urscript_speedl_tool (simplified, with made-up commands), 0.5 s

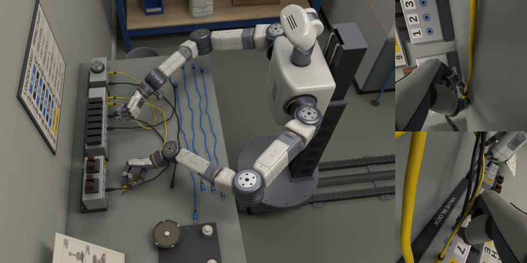R -358 1259 957, -95 31 -7, 12 14 -98, 0, tips 16 38 124, 16 57 125, 6 45 62, -10 43 56, -22 41 51. L -285 1310 663, -47 55 -69, 85 9 -51, 10, tips 14 -30 125, 16 -66 126, 7 -44 74, -10 -40 66, -22 -39 60. Base. Camera 1322, -1 82 57, 100 2 0

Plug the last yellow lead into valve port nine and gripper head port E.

right: speedl(in_tool([0.000, 0.000, 0.000, 0.00, 0.00, 0.00]), a=5)
right: rq_move(255)
right: set_thumb([0.000, 0.000, 0.000])
right: set_index([0.000, 0.000, 0.000])
right: set_middle([0.000, 0.000, 0.000])
right: set_ring([0.000, 0.000, 0.000])
right: set_little([0.000, 0.000, 0.000])
left: speedl(in_tool([0.005, 0.001, 0.004, 0.00, 0.00, 0.00]), a=5)
left: rq_move(245)
left: set_thumb([0.001, -0.008, 0.001])
left: set_index([0.000, 0.012, 0.001])
left: set_middle([0.000, 0.000, 0.000])
left: set_ring([0.000, 0.000, 0.000])
left: set_little([0.000, 0.000, 0.000])
set_base([0.000, 0.000, 0.000])
